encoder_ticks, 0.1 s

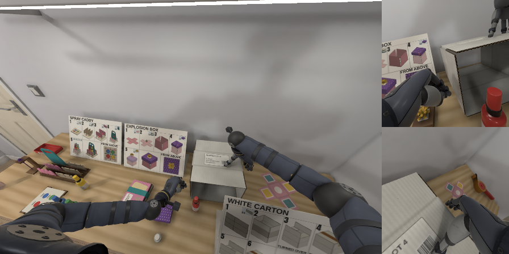R joints 65 17 -78 75 46 -100 120, 586 -104 978, -8 21 -97, 40 -89 -23, 96, tips 12 -19 120, 22 105 124, 4 106 125, -13 107 121, -28 104 102. L joints 14 50 -69 108 -46 -43 128, 447 149 876, 42 -42 -80, -91 -18 -38, 0, tips 12 -51 121, 20 -45 124, 3 -52 126, -12 -51 122, -28 -53 109. Torso joints 841. Base. Camera 126 24 1564, 75 21 -62, 27 -96 0
2788,2246,1159,2904,2566,914,3418,96,12,-19,120,22,105,124,4,106,125,-13,107,121,-28,104,102,2206,2612,1259,3272,1525,1560,3502,0,12,-51,121,20,-45,124,3,-52,126,-12,-51,122,-28,-53,109,841,0,0,2048

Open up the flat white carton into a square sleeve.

2782,2229,1135,2870,2540,916,3425,93,26,18,128,21,105,125,4,105,126,-13,106,122,-28,104,102,2178,2585,1280,3273,1471,1567,3566,0,19,-74,107,20,-32,117,5,-41,120,-12,-52,122,-27,-53,109,840,0,0,2048
